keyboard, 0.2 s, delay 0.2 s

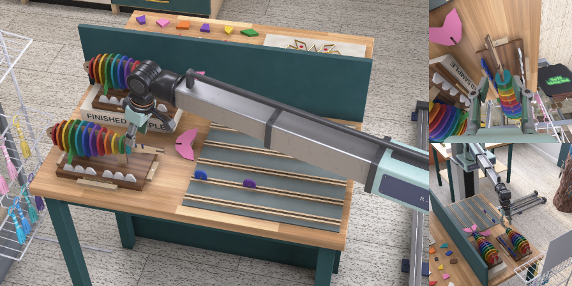R -260 1246 1297, -22 97 12, -48 0 -88, 48. Base. Camera 1384, -3 70 71, 100 4 0

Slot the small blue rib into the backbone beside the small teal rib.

> d18 f1 s5 k1 e8 l1
